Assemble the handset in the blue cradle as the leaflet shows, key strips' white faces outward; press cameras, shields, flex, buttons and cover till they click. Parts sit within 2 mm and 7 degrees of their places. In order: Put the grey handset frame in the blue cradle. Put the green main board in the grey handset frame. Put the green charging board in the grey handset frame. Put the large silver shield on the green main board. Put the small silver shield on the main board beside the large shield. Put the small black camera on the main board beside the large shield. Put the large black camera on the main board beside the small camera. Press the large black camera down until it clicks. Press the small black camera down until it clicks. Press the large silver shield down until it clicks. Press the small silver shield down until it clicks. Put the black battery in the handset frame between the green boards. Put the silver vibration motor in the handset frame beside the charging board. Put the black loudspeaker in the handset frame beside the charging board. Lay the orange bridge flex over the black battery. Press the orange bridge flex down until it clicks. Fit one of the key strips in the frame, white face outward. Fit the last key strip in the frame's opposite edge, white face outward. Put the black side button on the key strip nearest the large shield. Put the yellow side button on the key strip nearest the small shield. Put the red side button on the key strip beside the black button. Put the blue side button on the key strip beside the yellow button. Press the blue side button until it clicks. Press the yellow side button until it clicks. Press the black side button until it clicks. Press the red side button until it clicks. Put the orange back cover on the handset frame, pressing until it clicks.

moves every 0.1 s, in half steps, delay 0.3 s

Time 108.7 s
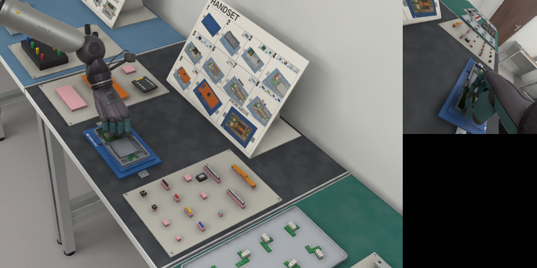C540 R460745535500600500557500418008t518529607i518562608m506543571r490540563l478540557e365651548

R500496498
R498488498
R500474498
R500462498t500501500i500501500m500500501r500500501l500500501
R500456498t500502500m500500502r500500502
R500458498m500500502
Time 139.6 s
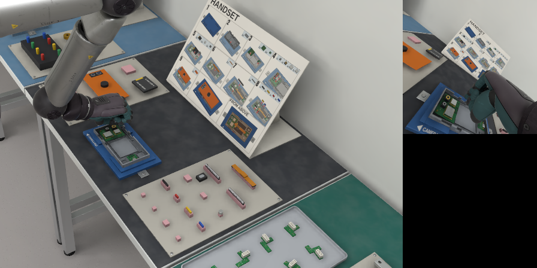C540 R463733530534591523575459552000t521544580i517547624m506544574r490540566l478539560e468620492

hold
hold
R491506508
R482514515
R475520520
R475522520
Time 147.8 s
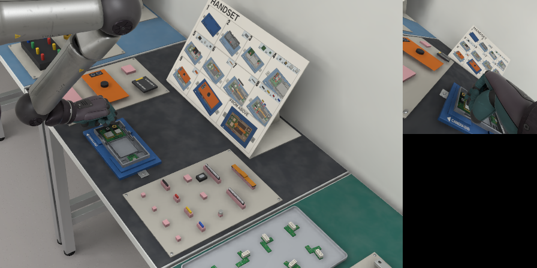C540 R452738535537589526573455551000t521544580i517547624m506544574r490540566l478539560e466634499

R506508477e507508481
R502514488e502516489
R501522494
R499524496
R500522498
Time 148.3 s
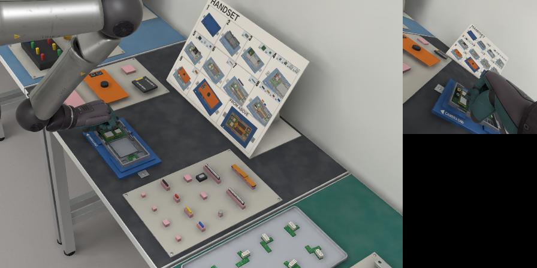C540 R454739530537589526573455551000t521544580i517547624m506544574r490540566l478539560e467635496

R500522498
R498524498
R500526498i500501500
R500526498i500501500
R502522500i500501501
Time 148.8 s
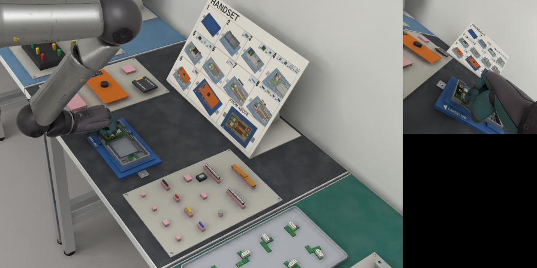C540 R454742530538589527573454550000t521544580i517548624m506544574r490540566l478539560e467638496

R502510500i500501500
R502498500
R504490501
R502482500i500497499
R500476500
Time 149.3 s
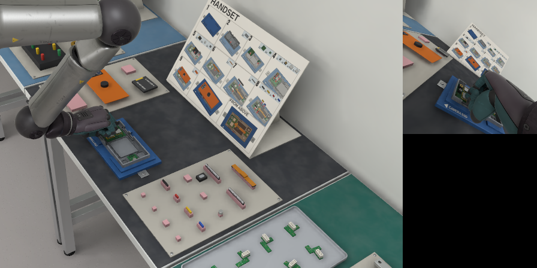C540 R453742530538589527573454550000t521544580i517550625m506544574r490540566l478539560e467638496

R500476500i501496499
R511482506i500498500
R523490514
R530496519i500502501
R530500519
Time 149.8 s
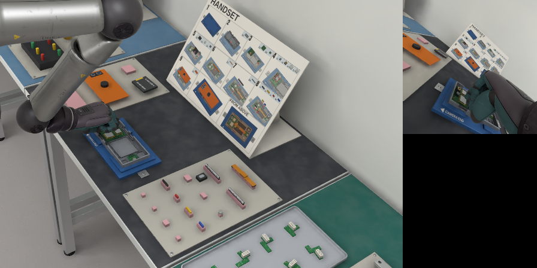C540 R454738530537589526573455551000t521544580i518546624m506544574r490540566l478539560e467635496

R520506513
R511514506
R502520502
R500524500
R500524498
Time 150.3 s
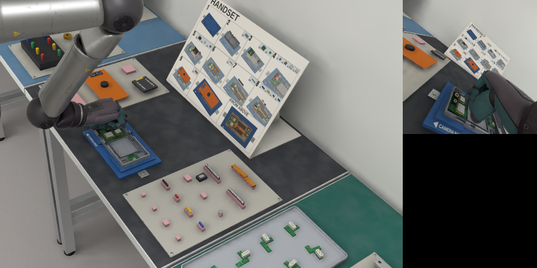C540 R459739534537589526573455551000t521544580i518548625m506544574r490540566l478539560e467631496

R498522498
R498522498
R500526498
Ri500498499
Ri500497499
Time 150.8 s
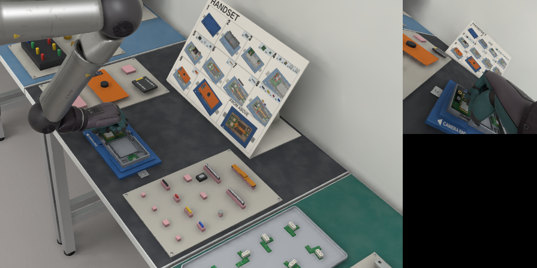C540 R459742534538589526573454551000t521544580i517549625m506544574r490540566l478539560e467634496

R502512500
R504498499i501494498
R504488499i500495498e505482491
R502480498i501495498
R500476498i500497499
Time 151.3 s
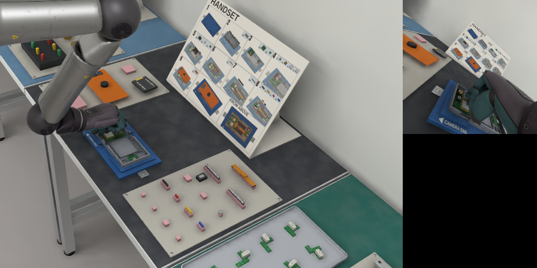C540 R459742534538589527573454550000t521544580i517550625m506544574r490540566l478539560e467635497

R497474496i500498500
R504466497i500501500
R509460494i500502501
R513454494i500502501
R513456494
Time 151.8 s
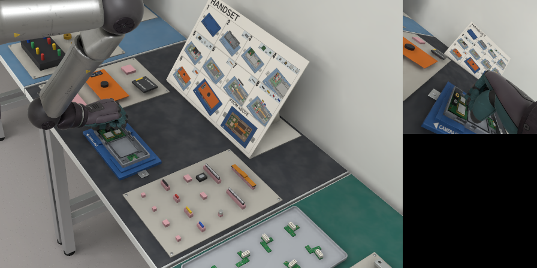C540 R460738534537589526573455551000t521544580i518545624m506544574r490540566l478539560e467630495

R507468495
R504482497
hold
hold
hold
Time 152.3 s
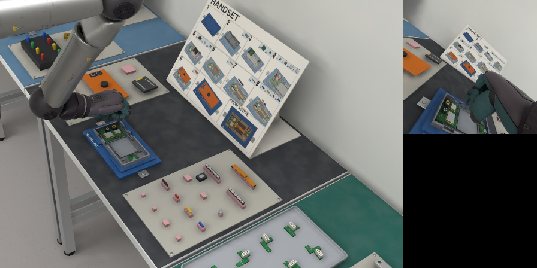C540 R462730533537589526573455551000t521544580i518547624m506544574r490540566l478539560e468622493

Ri499501500
Rt499500508i499509503m500500504
Rt498492529i500527505m499505522
Rt495467542i502544502m499528543
Rt495449533i506544498m500551543l501500500
Rt497456514i506527497m501554525
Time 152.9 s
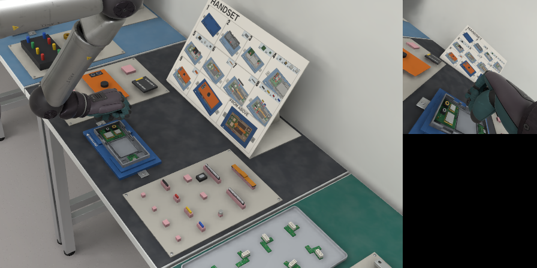C540 R462730533537589526573455551000t520544592i517559627m506544583r490540566l478539560e468622493

Rt499474500i505517496m501532506
Rt500490498m501516500
hold
hold
R505494517497500505500t500506501i500495501m500494500
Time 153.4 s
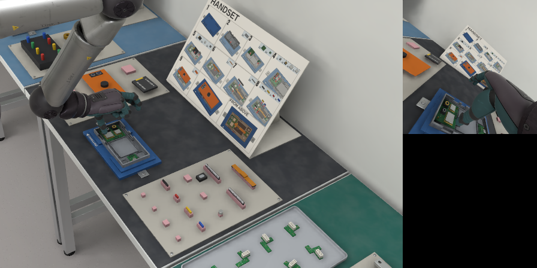C540 R462730533537589526573455551096t516490624i524605625m506603625r490540566l479539560e468622493

R511488541495498507500t499512501i500488501m500488500
R521482576490498514500t499515501i500487501m500489500
R525482599487496518500t500511500i500490500m500488500
R532486616484496523500t500501500i500501500m500499500r500500499
R531492625484494523500t500501500i500500499m500498500l500500499e472442537
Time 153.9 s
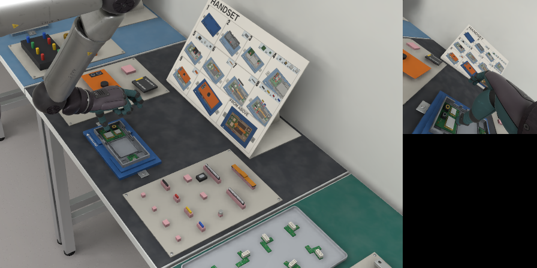C540 R463729538534591524574458552080t515500625i524594626m506596625r490540566l479539560e466617495

R531500627484494525500t500502500i500501500r500501500l501500500e469458544
R532506629484494525500t500504500m500498500r500500499l500500499e468476552
R534512628484496523500r500500499e462490565
R531518627484496523500m500499500r500500498l500500499
R530526621484496523500
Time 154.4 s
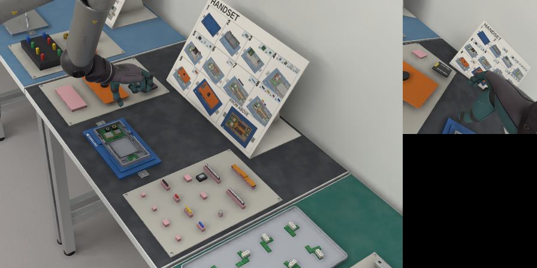C540 R469729563518597513578477559071t515505625i524592626m506591626r490540566l479539559e460606503

R527532611485494521500l501500499
R521530592489496516500
R516524568492496512500i500497500m500497500r500500502l500500502
R509514541l500500502
hold
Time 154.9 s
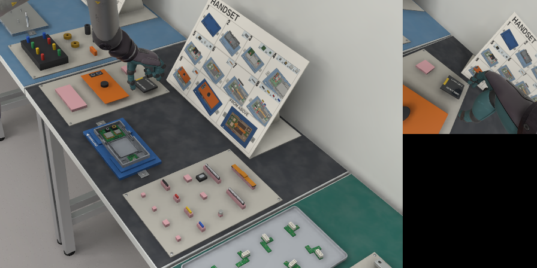C540 R475735586503600502578497563069t515507625i524592626m506590626r490540564l479539558e451609519

Rt500501500i500501500
Rr500500499l500500499
Rm500499500r499500500l501500500
Rr500500499l500500499
R499506496t500505500i500498500m500497500
R497520494500502500500t500510500i499495500m500495499r500500497l500500497
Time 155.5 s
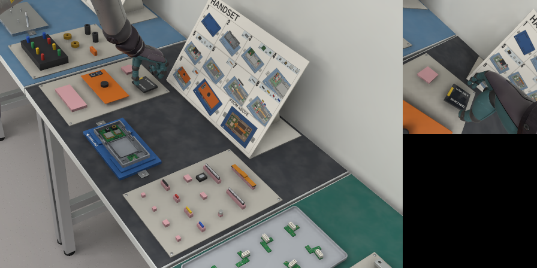C540 R476737591500600500577500564066t515507625i524590626m506587626r490540565l479539559e447611524

R497532494t500498500i500497500m500501500r500500501l500500501
R497534496
R500526498m500504500
R499516496
hold
hold
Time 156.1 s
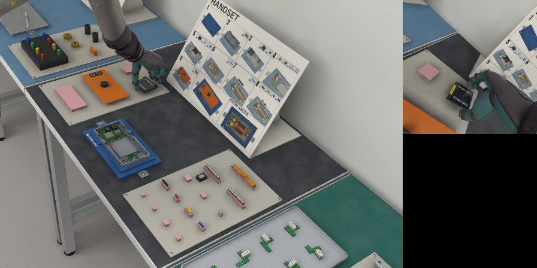C540 R476742591500600500578500563064t515508625i524587626m506586626r490540565l478539559e447615525

hold
hold
Rt500511500i500490500m500488500
hold
Rt500511500i500490500m500489500
Rt500502499i500500499m500499499
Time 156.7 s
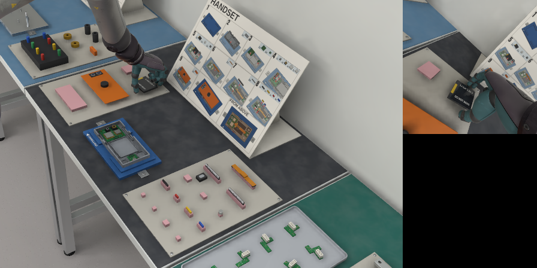C540 R476743591500600500578500563061t515509625i524584626m506585625r490540566l478539560e447617525

Rt500508499i499499499m500498499r500500498l501500498
Rt501514498i499496499m500495498r500500497
Rm500494499r500500497l501501497
Rt501514498i500492499m500491498r500500497
R500492498r500500497l501500498
R500484498r500500497l500500498
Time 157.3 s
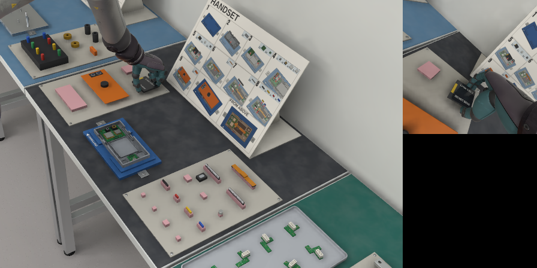C540 R476743591500600500578500563048t515516624i523579625m506579625r490540564l479539558e447617525

R500472498r500500497l500500498
R500462498e503474491
R500462498r500501497l500501498e502472489
R499474496e501482494
Re500492498
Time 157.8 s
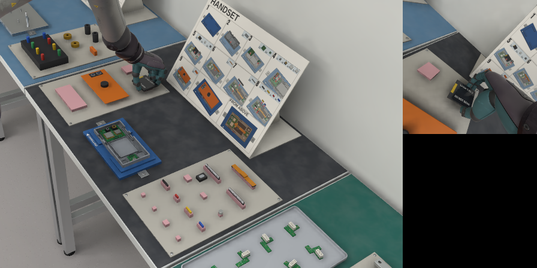C540 R476742591500600500578500563047t515516624i524578625m506578625r490540560l479540554e447615525

Rr499501499l500501498
hold
hold
R496492476r500502499
R492488453497502496500
